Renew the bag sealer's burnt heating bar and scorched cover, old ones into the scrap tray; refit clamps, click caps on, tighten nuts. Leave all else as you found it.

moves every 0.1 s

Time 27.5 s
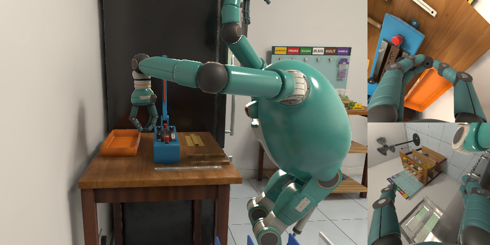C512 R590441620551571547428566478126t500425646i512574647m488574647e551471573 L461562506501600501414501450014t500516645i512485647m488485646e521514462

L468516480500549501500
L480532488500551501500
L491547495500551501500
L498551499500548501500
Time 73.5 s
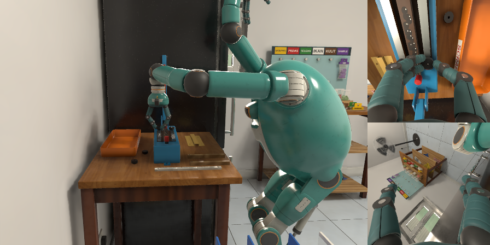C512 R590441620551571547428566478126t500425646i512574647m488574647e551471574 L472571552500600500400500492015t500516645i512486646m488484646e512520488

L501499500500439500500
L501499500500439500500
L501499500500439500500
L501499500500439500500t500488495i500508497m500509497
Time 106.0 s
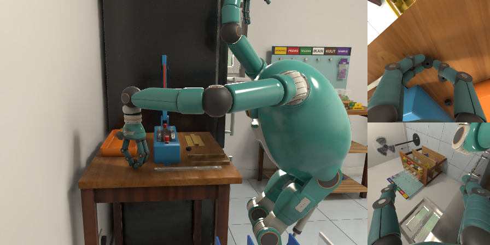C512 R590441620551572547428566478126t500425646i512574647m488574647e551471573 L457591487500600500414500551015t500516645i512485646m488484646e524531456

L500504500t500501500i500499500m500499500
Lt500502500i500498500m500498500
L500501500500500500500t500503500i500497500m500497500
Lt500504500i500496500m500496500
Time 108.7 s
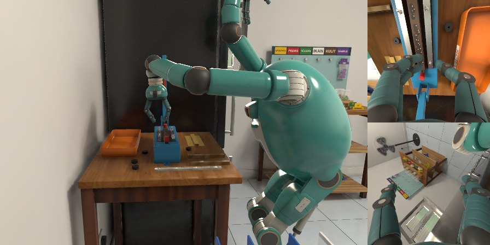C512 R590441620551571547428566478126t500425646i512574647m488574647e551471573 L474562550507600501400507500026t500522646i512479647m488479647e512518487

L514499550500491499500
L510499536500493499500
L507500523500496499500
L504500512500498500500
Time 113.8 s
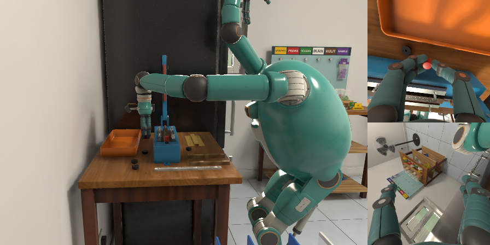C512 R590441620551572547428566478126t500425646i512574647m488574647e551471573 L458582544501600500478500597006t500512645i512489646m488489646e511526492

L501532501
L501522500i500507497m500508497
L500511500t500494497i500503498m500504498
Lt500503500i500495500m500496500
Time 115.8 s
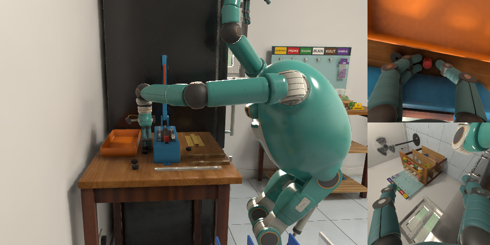C512 R590441620551571547428566478126t500425646i512574647m488574647e551471573 L459591545501600500477500597028t500523646i512478647m488478647e511531492

L500470500t500502500i500499500m500499500
L499455500t500499500i500501500
L501448498500498500500t500498499m500502499
L506449491500489499500t500494498i500504499m500504499
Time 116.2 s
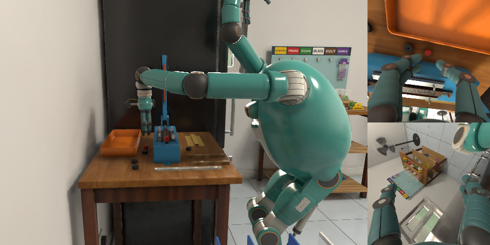C512 R590441620551571547428566478126t500425646i512574647m488574647e551471573 L459571544500600500474500597028t500523646i512478647m488479646e511522491

L513458481500477499500t500499500i500501500m500501500
L521475469499464498500
L528491461499453497500t500501501
L531499458499448496500
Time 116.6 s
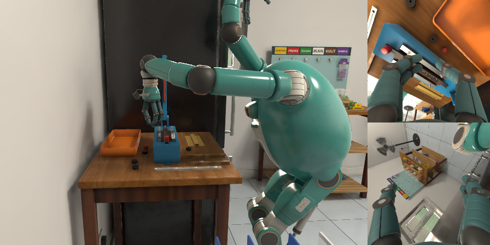C512 R590441620551571547428566478126t500425646i512574647m488574647e551471573 L469563530503600500426502567026t500522646i512479647m488480647e514516477

L531499458498448496500
L529499461497452496500
L525500465497457496500
L518499474498467497500
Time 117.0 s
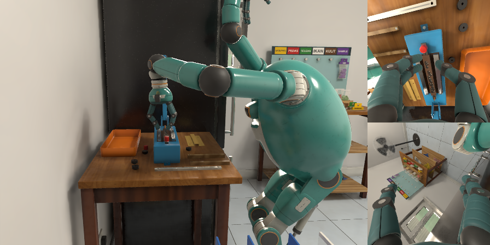C512 R590441620551572547428566478126t500425646i512574647m488574647e551471573 L481562514507600501400507506026t500522646i512479647m488479647e523516458

L512500483498479498500
L507500492499489499500
L503500497500495499500
L500500499
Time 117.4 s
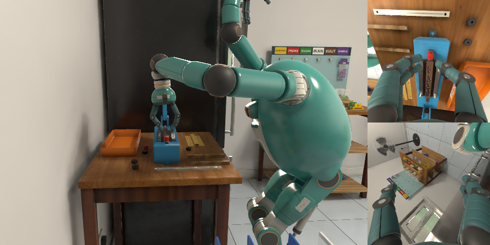C512 R590441620551572547428566478126t500425646i512574647m488574647e551471573 L484562511509600501401509490026t500522646i512479647m488479647e526515453

hold
hold
L499513499
L499524499t500495500i500504500m500504500
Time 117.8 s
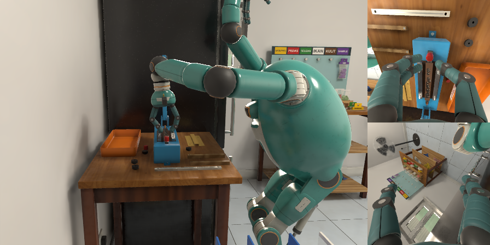C512 R590441620551572547428566478126t500425646i512574647m488574647e551471573 L483566510509600501401509490025t500522646i512479647m488479647e526516453

L499526500i500505500m500505500
L500519500t500495500i500505500m500505500
L500511500t500495500i500505500m500505500
Lt500495500i500505500m500505500
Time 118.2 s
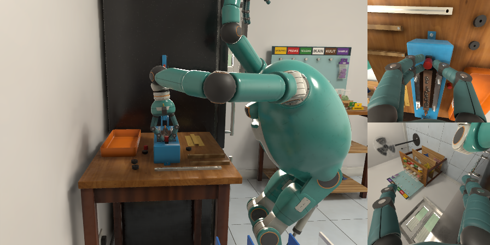C512 R590441620551571547428566478126t500425646i512574647m488574647e551471573 L483572510509600501401509491014t500516646i512485647m488485647e526520453

Lt500495500i500505500m500505500
Lt500499500i500501500m500501500
Lt500492496i500505497m500506497
Lt500484492i500511495m500512495
Lt500478489i500515493m500516493
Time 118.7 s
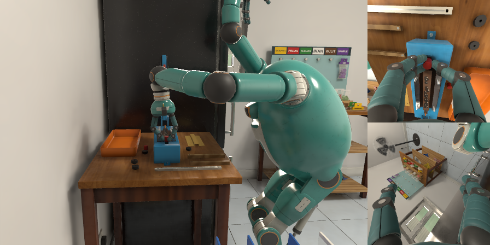C512 R590441620551571547428566478126t500425646i512574647m488574647e551471573 L483573510509600501401509491007t500513645i512489645m488488646e526520453

Lt500480490
Lt500480490
Li500512495
L501499500499500500500t500477488i500516493m500517492
Lt500475486i500518492m500519491
L501498500500500500500t500474485i500518491m500520490
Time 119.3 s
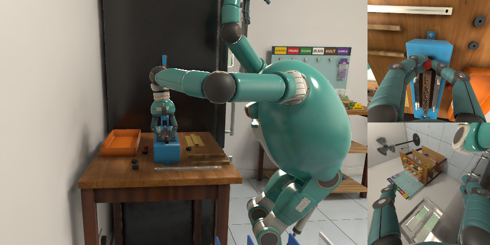C512 R590441620551571547428566478126t500425646i512574647m488574647e551471573 L483573510509600501401509490005t500512645i512491645m488489646e526520453

hold
hold
L501495500
L501492500
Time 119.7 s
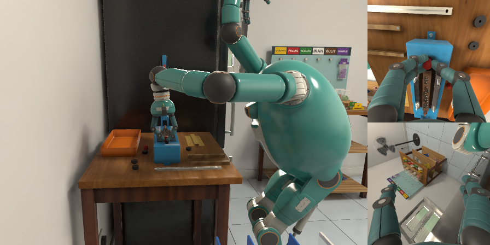C512 R590441620551571547428566478126t500425646i512574647m488574647e551471573 L483573510509600501401509490005t500512645i512491645m488489646e526520453

L501489500
L501490500t500477488i500515493m500518492
L500490500t500482491i500511495m500514494
L499490500
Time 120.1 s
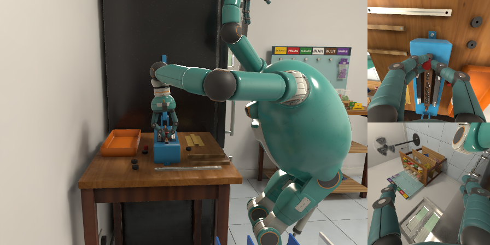C512 R590441620551572547428566478126t500425646i512574647m488574647e551471573 L483568510509600501401509490004t500511644i512491645m488488646e526518453

L499493500
hold
hold
hold
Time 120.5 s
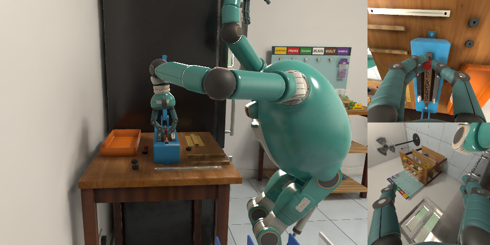C512 R590441620551571547428566478126t500425646i512574647m488574647e551471573 L483566510509600501401509490005t500511644i512491645m488488646e526517453

L497494501501515501500t500485493i500509496m500512495
L492489502502531502500t500487494i500507497m500510496e497494505
L483490503503542503500t500489496i500506498m500509497e493495511
L476494505503548503500e491500514
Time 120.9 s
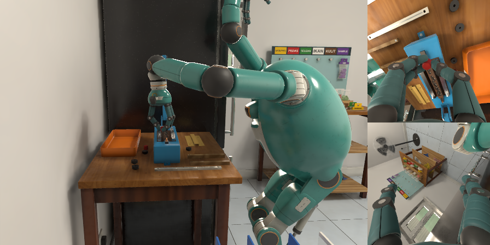C512 R590441620551572547428566478126t500425646i512574647m488574647e551471573 L478563511506600501407505537006t500512645i512490645m488487646e524516455

L471497506502551503500t500488495m500510496e489501518
L468501506502552503500t500487494i500508497m500511496
L468507506501551503500
L471519505501548503500
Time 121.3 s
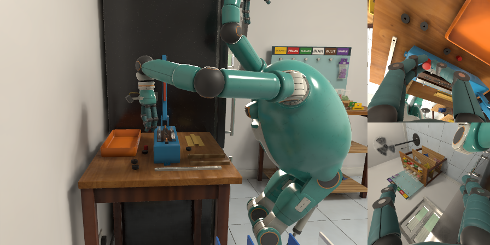C512 R590441620551572547428566478126t500425646i512574647m488574647e551471573 L464565514502600500458501591006t500511645i512490645m488487647e519517464

L482535503501531503500
L493549501500513501500
L499550500500504501500t500490496i500506498m500509497
L500543500t500492496i500505498m500508497
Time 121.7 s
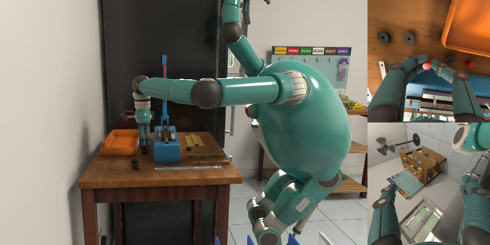C512 R590441620551572547428566478126t500425646i512574647m488574647e551471573 L461584514500600500477500597006t500512645i512490646m488487647e518526466

L501531500t500492497
L501521500t500494498i500504499m500506498
L500512500t500498499i500501499m500502499
Lt500501500i500499500m500499500
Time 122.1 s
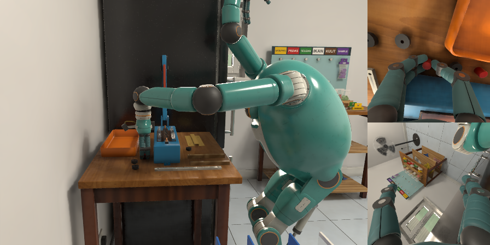C512 R590441620551572547428566478126t500425646i512574647m488574647e551471573 L461592514500600500477500597008t500513645i512489646m488487647e518531466

Lt500502500i500498500m500498500
Lt500503500i500497500m500496500
Lt500504500i500496500m500495500
Lt500509500i500490500m500491500
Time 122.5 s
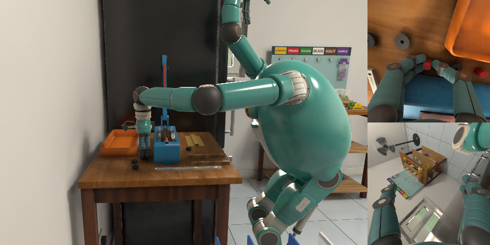C512 R590441620551572547428566478126t500425646i512574647m488574647e551471573 L461592514500600500477500597013t500515645i512486646m488483646e518531466

Lt500510500i500491501m500491500
Lt500510500m500492500
Lt500508500m500494500
hold
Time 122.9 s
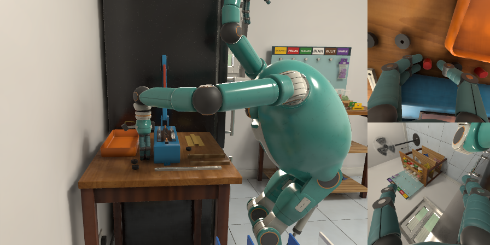C512 R590441620551571547428566478126t500425646i512574647m488574647e551471573 L461592514500600500477500597032t500526645i512479646m488475646e518531466

Lt500499500i500501500m500500501
Lt500492499i500504499m500506499
Lt500486497i500508498m500510498
Lt500487496i500509497m500511497
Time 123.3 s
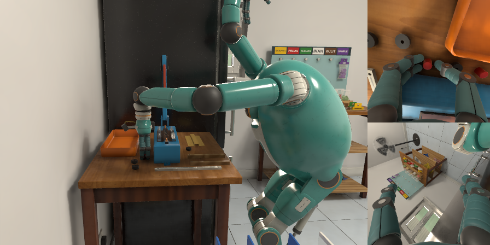C512 R590441620551571547428566478126t500425646i512574647m488574647e551471573 L461592514500600500477500597018t500518643i512484645m488481645e518531466

Lt500490497m500509498
Lt500507503i500493502m500496502
Lt500510504m500493503
Lt500511504i500490503m500492503
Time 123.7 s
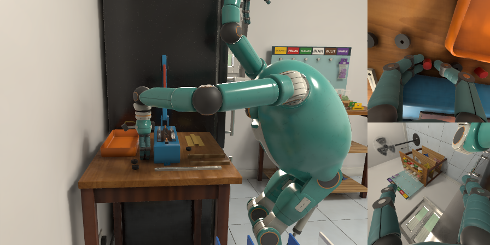C512 R590441620551572547428566478126t500425646i512574647m488574647e551471573 L461592514500600500477500597023t500520645i512481646m488481646e518531466

L500498500t500505501i500496501m500496501
L500484500
L500467500
L499451500t500499500
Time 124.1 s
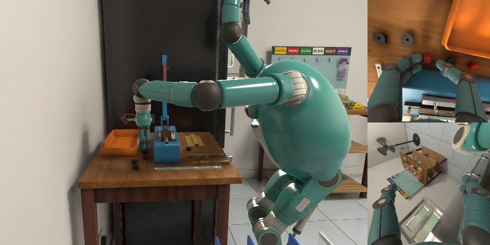C512 R590441620551571547428566478126t500425646i512574647m488574647e551471573 L461582514500600500477500597029t500524645i512478647m488478647e518528466

L502445502m500501500
L512451512500501498500
L526465523501502497500
L537482532501502496500
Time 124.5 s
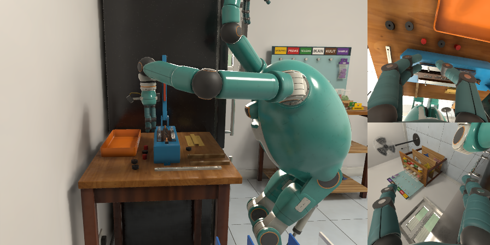C512 R590441620551571547428566478126t500425646i512574647m488574647e551471573 L469564521502600501479499598027t500523646i512478647m488479647e518519467

L542495536502503495500
L542502536502503495500
L537503533502502496500
L528502525501502497500e497499508
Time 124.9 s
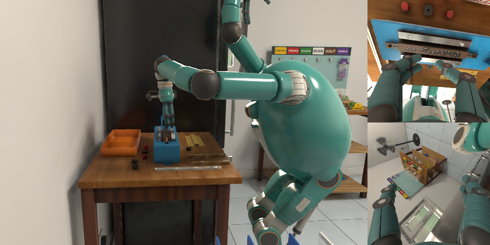C512 R590441620551571547428566478126t500425646i512574647m488574647e551471573 L485564536508600503482498598027t500523646i512478647m488479647e517520469

L518501515501501497500
L509500508
L503501503
L501500501
hold
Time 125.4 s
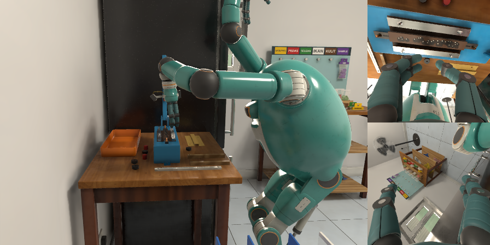C512 R590441620551571547428566478126t500425646i512574647m488574647e551471573 L489564539510599504483498598027t500523646i512478647m488479647e516519471

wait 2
Lt500504501i500496501m500496501
Lt500525503i500476503m500476503
Lt500549499i500446497m500451499
Lt500565487i500437490m500432487
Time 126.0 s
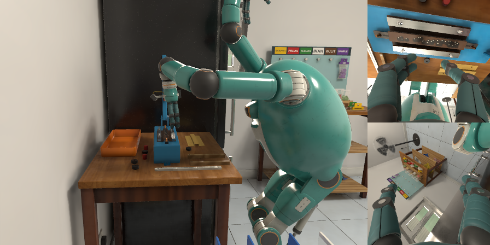C512 R590441620551571547428566478126t500425646i512574647m488574647e551471573 L489564539510599504483498598068t500543649i512458650m488459650e516519471

Lt500556479i500447484m500442481
Lm500469486
Lt500518487i500479486m500481487
Li500488491
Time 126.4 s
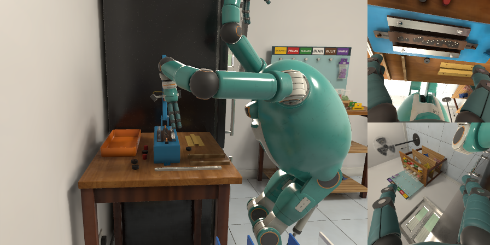C512 R590441620551572547428566478126t500425646i512574647m488574647e551471573 L489564539510599504483498598126t500595632i512406635m488405634e516519471

hold
Lt500503497
L500505500t500500499i500501501m500500499
L501515500500501500500t500497502i500503502m500503502
